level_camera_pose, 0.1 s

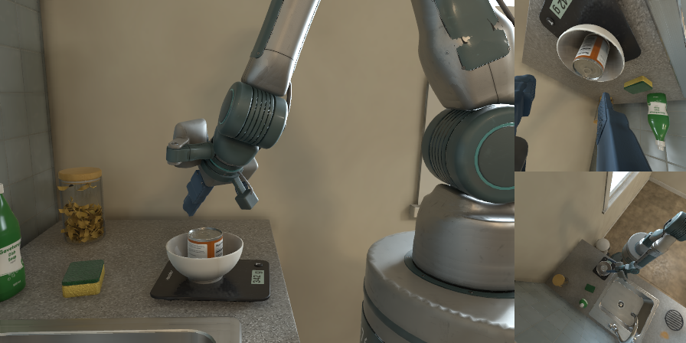R -113 199 689, -43 68 60, -81 1 -59, 90. Camera 376, 0 19 98, 100 -1 0
R472550422457568560419501441090

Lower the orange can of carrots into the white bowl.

R472547422456567560419500441090
